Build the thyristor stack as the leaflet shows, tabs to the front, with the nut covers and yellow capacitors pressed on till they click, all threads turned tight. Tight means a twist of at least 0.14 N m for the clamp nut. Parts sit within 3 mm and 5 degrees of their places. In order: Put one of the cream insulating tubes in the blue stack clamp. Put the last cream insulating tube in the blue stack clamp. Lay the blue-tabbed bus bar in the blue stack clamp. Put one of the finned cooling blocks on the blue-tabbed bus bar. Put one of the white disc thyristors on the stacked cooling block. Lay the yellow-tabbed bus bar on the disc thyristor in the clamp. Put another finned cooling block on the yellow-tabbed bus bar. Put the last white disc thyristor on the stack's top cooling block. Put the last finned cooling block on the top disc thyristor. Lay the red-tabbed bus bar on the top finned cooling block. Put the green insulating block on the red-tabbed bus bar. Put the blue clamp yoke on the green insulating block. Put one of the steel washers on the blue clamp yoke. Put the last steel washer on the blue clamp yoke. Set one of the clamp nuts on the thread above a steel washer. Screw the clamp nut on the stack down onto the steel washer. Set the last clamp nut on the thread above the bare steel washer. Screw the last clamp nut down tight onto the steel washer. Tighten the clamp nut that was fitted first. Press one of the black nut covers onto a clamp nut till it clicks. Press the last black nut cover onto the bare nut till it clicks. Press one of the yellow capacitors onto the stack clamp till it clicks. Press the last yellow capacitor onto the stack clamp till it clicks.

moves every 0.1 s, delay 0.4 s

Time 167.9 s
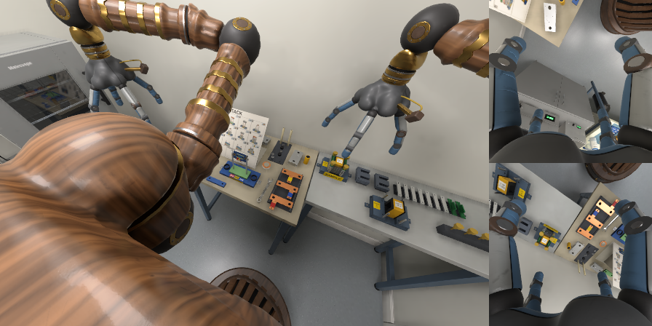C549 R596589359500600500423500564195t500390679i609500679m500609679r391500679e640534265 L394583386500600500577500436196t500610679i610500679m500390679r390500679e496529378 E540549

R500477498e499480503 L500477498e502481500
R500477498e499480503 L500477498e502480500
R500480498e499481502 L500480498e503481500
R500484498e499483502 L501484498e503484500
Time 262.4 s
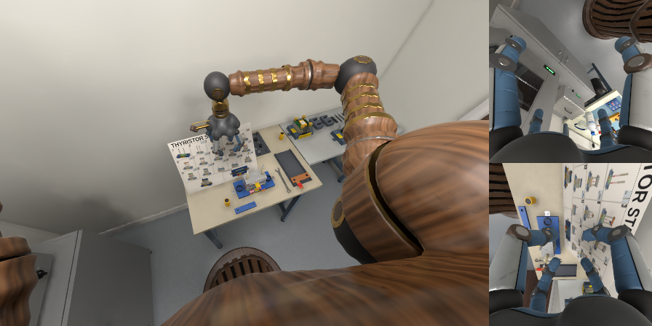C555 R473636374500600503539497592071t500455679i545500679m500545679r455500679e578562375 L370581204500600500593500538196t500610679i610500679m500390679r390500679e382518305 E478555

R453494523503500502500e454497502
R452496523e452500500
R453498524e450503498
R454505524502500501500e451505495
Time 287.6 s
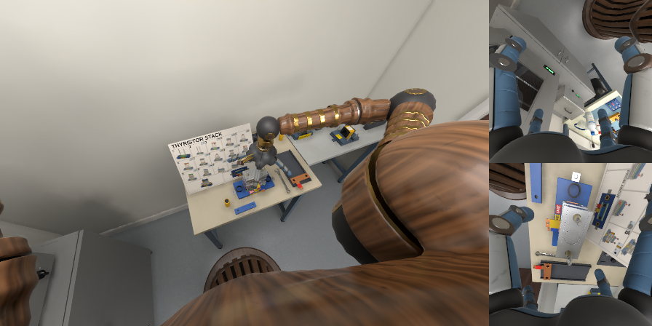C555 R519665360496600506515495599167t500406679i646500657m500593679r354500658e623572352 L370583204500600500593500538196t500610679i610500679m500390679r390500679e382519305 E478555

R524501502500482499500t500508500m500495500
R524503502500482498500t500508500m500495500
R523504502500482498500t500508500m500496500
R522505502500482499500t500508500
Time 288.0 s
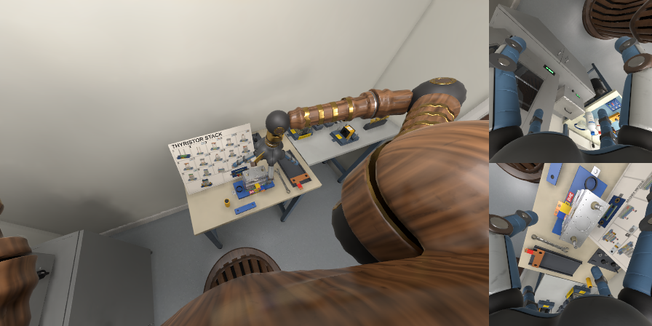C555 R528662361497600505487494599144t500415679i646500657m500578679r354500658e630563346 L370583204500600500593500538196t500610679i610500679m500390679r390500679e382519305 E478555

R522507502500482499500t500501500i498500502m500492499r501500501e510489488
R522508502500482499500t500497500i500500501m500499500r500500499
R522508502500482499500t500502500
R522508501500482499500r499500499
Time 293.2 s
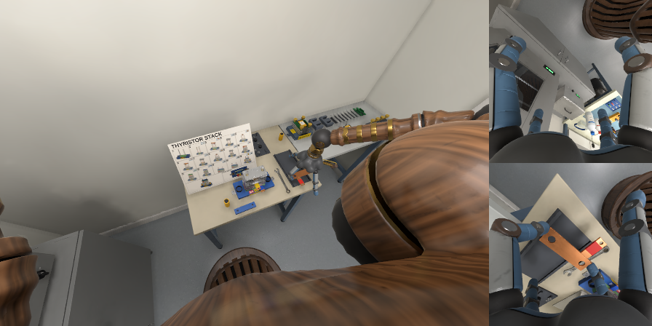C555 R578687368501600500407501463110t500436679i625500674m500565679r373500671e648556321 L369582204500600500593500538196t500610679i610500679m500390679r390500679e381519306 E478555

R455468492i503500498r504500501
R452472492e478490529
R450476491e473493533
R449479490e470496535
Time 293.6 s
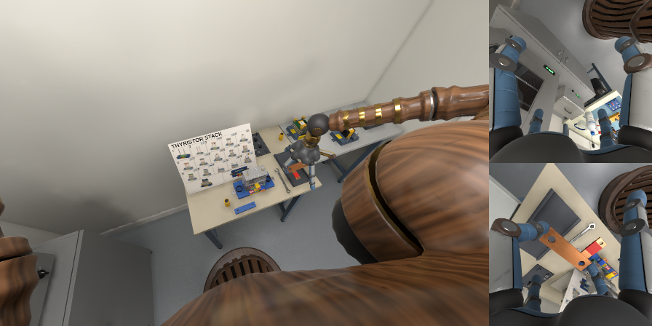C555 R563669365501600500407501463110t500436679i626500673m500565679r381500676e644544327 L369582204500600500593500538196t500610679i610500679m500390679r390500679e382519306 E478555

R447482491e466500537
R447485491e461502538
R446492490e459507538
R449499490e458512536
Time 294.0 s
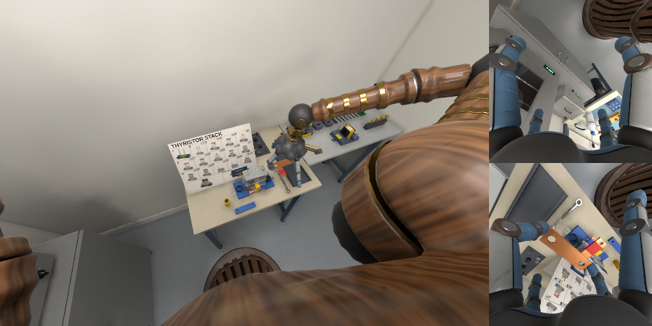C555 R542658362501600500407501463110t500436679i626500673m500565679r384500677e632541340 L370582204500600500593500538196t500610679i610500679m500390679r390500679e382519306 E478555

R462510493e466517528
R478518496e476518519
R491514497
hold
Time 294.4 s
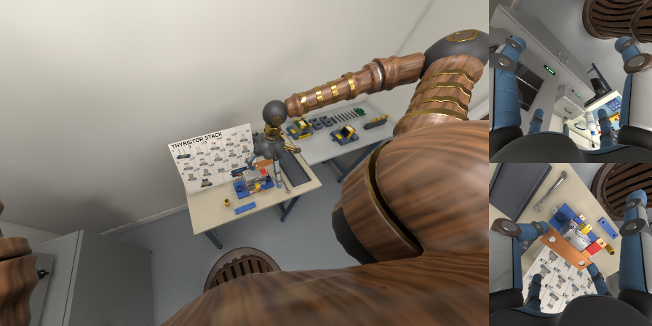C555 R520655358501600500407501463110t500436679i626500673m500565679r384500677e615543356 L370582204500600500593500538196t500610679i610500679m500390679r390500679e382519305 E478555

hold
hold
R500502499499500500500
R500506500498500499500
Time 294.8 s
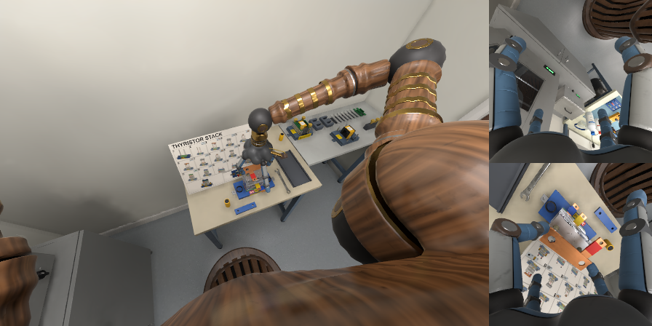C555 R514661357501600500407501463110t500436679i626500673m500565679r384500677e608548361 L370583204500600500593500538196t500610679i610500679m500390679r390500679e382519305 E478555

R501511500498500499500
R501514499
R501516498
R501516499
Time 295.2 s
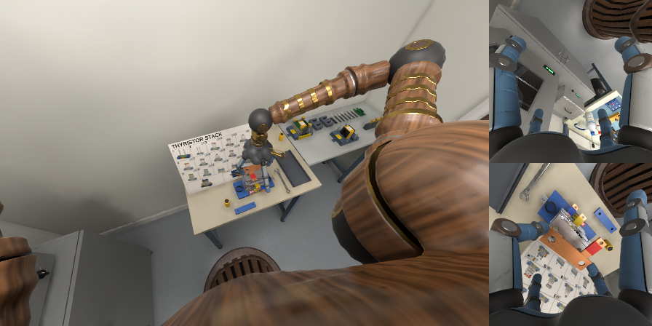C555 R514662357501600498407501463110t500436679i626500673m500565679r384500677e608550362 L370583204500600500593500538196t500610679i610500679m500390679r390500679e382519305 E478555

R500515499
R500512499
R500506498
hold
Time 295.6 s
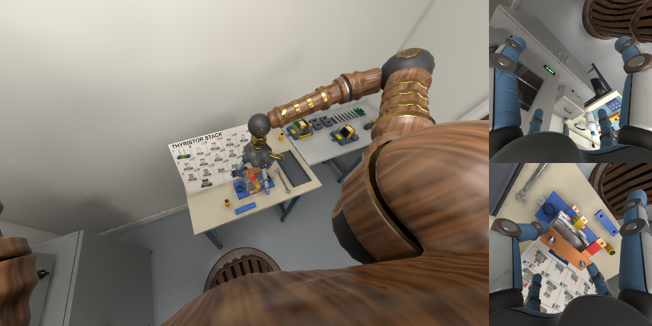C555 R514669357502600497407500463110t500436679i626500673m500565679r384500677e607555363 L370583204500600500593500538196t500610679i610500679m500390679r390500679e382519305 E478555

R500499499
hold
R500500499m500478495
Rt500507501i499500500m500485499r501500501
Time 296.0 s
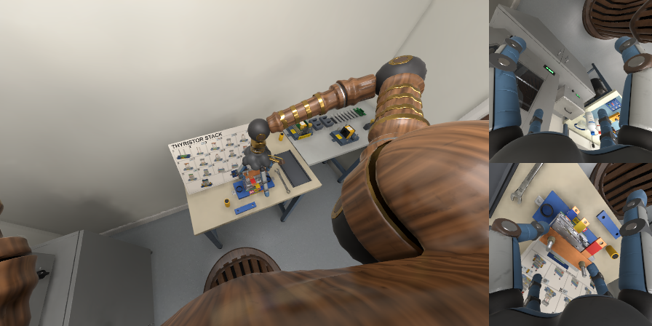C555 R514673357502600497407501463110t500436679i626500673m500565679r384500677e607558363 L370583204500600500593500538196t500610679i610500679m500390679r390500679e382519305 E478555

Rt500491504i498500500m500503503r503500501
Rt500467503i493500503m500528504r505500502
Rt500461500i490500503m500538501r505500502
Rt500471497m500531498
Rt500486497m500521496
Rt500493498i499500499
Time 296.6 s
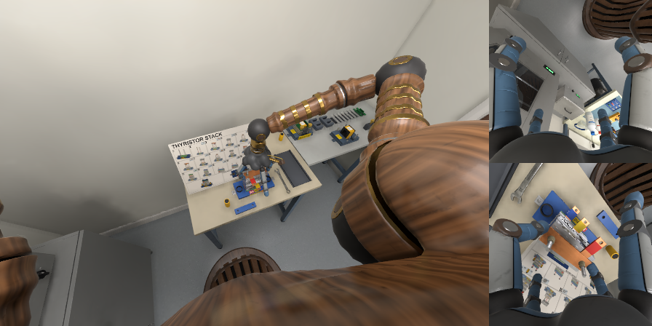C555 R514673357502600497407501463117t500430682i620500676m500567681r386500677e607558363 L370583204500600500593500538196t500610679i610500679m500390679r390500679e382519305 E478555

Rt500495499
Ri499500500
R500496499t500505500i497500500m500498500r503500500
R500483499500498500500t500511500i491500500m500492500r508500500e498485500
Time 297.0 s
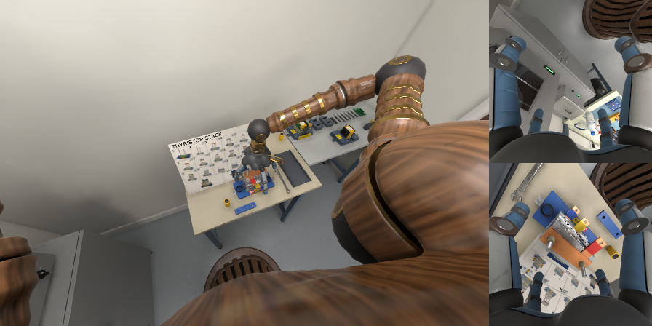C555 R514673357502600497407501463193t500393680i611500679m500606680r390500679e607558363 L370583204500600500593500538196t500610679i610500679m500390679r390500679e382519305 E478555

R499467500500496500500t500512500i488500500m500489500r511500500e499473498
R496455502500493500500t500509499i489500499m500490499r511500499e501468496
R494450505500491501500t500507499i489500499m500490499r511500499e499467494
R489450510501491501500t500505500i489500500m500489500r511500500e495469496
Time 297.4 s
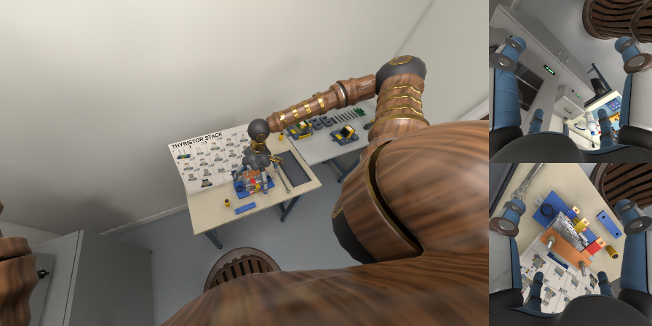C555 R514672357502600497407500463195t500393679i608500679m500607679r392500679e607555363 L370583204500600500593500538196t500610679i610500679m500390679r390500679e382519305 E478555

R484453515501491500500t500505500i488500500m500488500r512500500e489473500
R478457520500490500500t500506500i487500500m500488500r513500500e484480504
R473462526500490501500t500508500i488500500m500488500r512500500e479486507
R469470530500491501500t500508500i488500500m500488500r512500500e473493511
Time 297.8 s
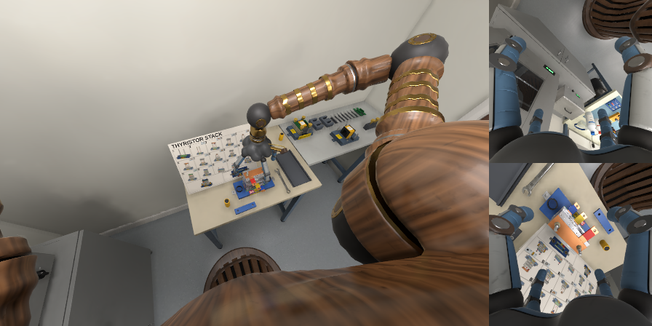C555 R512652359501600498412500453167t500406679i592500679m500593679r408500679e607540360 L370583204500600500593500538196t500610679i610500679m500390679r390500679e382519305 E478555

R466477532500491500500t500509500i488500500m500488500r512500500e470497514
R464483534501490500500t500509500i488500500m500488500r512500500e466503516
R463488535501490501500t500510500i488500500m500488500r512500500e464507516
R463494535501491501500t500509500i488500500m500488500r512500500e463511516
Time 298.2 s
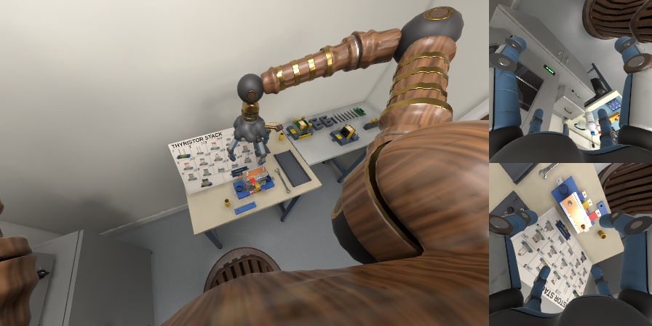C555 R502635369501600499420500441144t500414679i577500679m500578679r422500679e599533363 L370583204500600500593500538196t500610679i610500679m500390679r390500679e382519306 E478555

R463497535502491501500t500510500i488500500m500488500r512500500e461512515
R463501536502491501500t500512500i495500500m500489500r510500500e460514514
R463504536502491501500t500512500i495500500m500495500r505500500e458516513
R464506536502491500500t500512500i496500500m500496500r503500500e457516511
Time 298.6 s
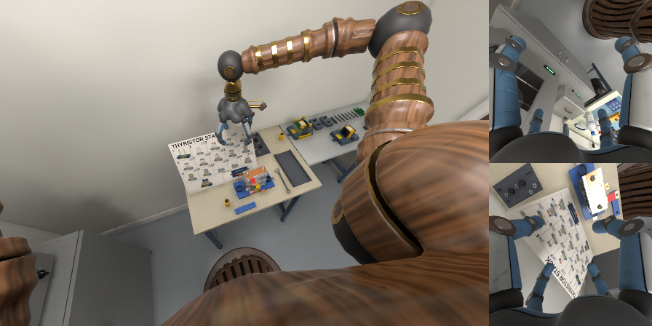C555 R486628384500600499429500429118t500426679i563500679m500564679r437500679e584535369 L370583204500600500593500538196t500610679i610500679m500390679r390500679e382519305 E478555

R464509536502491500500t500501500i497500500m500497500r503500500e456517509
R464513535502490501500t500505499i489500498m500489498r511500498e457520507
R467518533503490501500t500505500i499500500m499500500r501500500e458521505
R474528527503491501500t500505500m500502500r498500500e463526504
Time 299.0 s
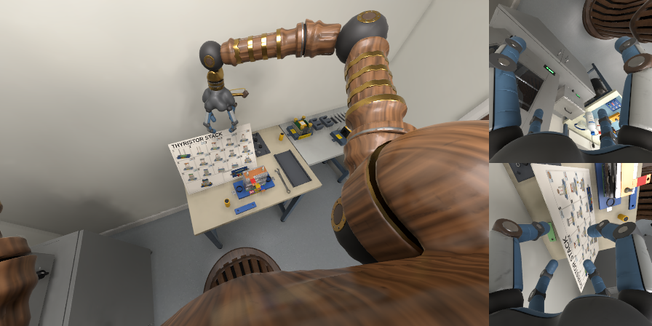C555 R469629400500600500440500420093t500440679i554500679m500553679r447500679e567541374 L370583204500600500593500538196t500610679i610500679m500390679r390500679e382519305 E478555

R481537520502493501500t500501500i501500500m500502500r498500500e469530503
R491546512502496501500t500501500i502500500m500502500r497500500e480531502
R498551505e489531501
R502554501e493533500
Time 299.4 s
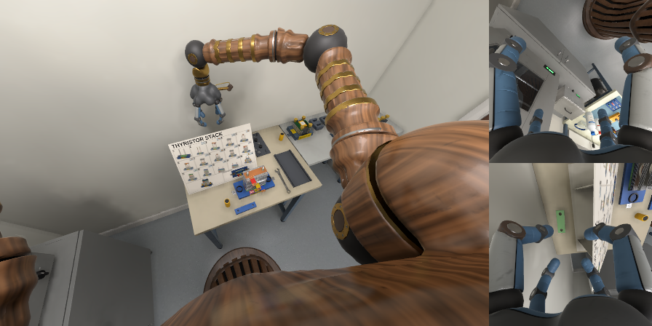C555 R454635415500600501452500412081t500447679i548500678m500548678r453500678e549550377 L370583203500600500593500538196t500610679i610500679m500390679r390500679e382519305 E478555

R502554501e491534499
R501554501e488534498
R501553501e487533497
R500552501e487534495
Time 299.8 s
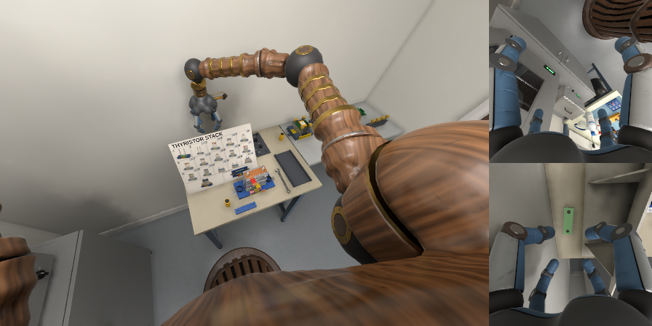C555 R450656420499600501457501410082t500448679i551500678m500550678r449500678e543563377 L370583203500600500593500538196t500610679i610500679m500390679r390500679e382519305 E478555

R501550501e486534494
R501542500e486529494
R501532500e489523494
R502517500e493513496
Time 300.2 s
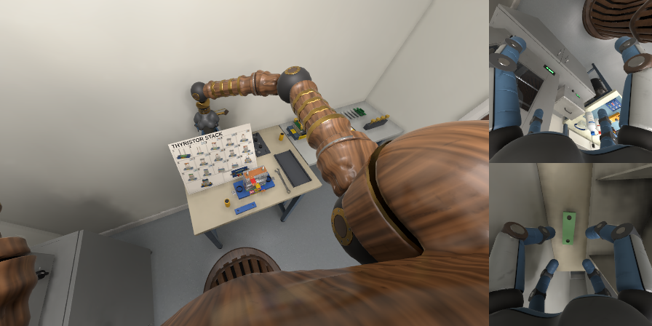C555 R449679421499600502457501410082t500448679i551500678m500551678r449500678e539576376 L370582203500600500593500538196t500610679i610500679m500390679r390500679e382519305 E478555

R502505499
hold
hold
hold
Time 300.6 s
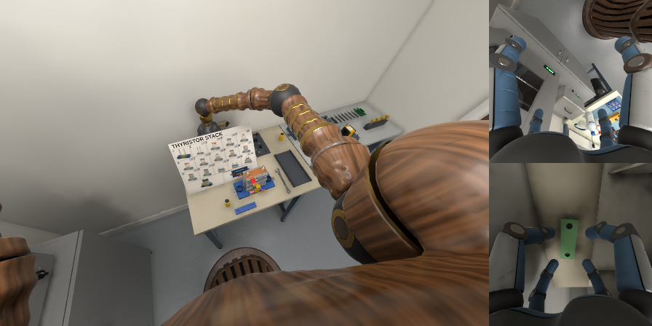C555 R449696421499600502457501410082t500448679i551500678m500551678r449500678e535585374 L370583203500600500593500538196t500610679i610500679m500390679r390500679e382519305 E478555

hold
hold
R502499499
hold
